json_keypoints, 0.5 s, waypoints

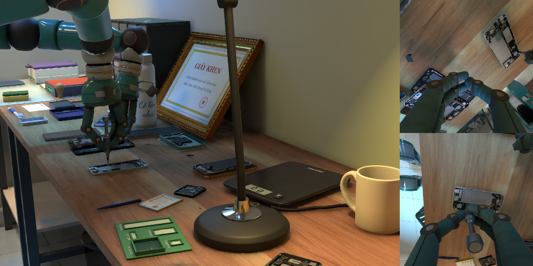R 508 -82 70, 1 0 -100, 98 18 1, 3, tips 0 -10 145, 12 9 146, -12 13 145. L 581 46 56, -28 -12 -95, -70 -65 29, 0, tips 0 6 145, 12 -4 146, -12 -3 146. Base. Camera 172 -1256 391, 43 87 -25, 90 -45 -2
{"right": {"points": [506.9, -82.4, 189.7, 496.0, -84.5, 69.6, 519.1, -80.3, 69.8], "thumb": [0.0, -9.6, 145.0], "index": [11.5, 8.9, 146.1], "middle": [-11.5, 12.9, 145.5]}, "left": {"points": [614.9, 59.6, 170.2, 573.7, 39.0, 58.9, 587.7, 52.1, 53.1], "thumb": [0.0, 5.7, 145.1], "index": [11.5, -3.9, 146.2], "middle": [-11.5, -3.2, 146.3]}, "base": [0.0, 0.0, 0.000]}

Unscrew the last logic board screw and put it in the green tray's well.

{"right": {"points": [510.9, -81.8, 188.6, 505.5, -73.8, 68.6, 518.6, -89.0, 68.7], "thumb": [0.0, 11.4, 134.0], "index": [11.5, -1.1, 141.1], "middle": [-11.5, -9.1, 134.5]}, "left": {"points": [613.2, 60.1, 169.0, 572.7, 39.0, 57.6, 586.7, 52.0, 51.8], "thumb": [0.0, 3.8, 143.5], "index": [11.5, -2.4, 145.4], "middle": [-11.5, -1.9, 145.3]}, "base": [0.5, 0.0, 0.000]}
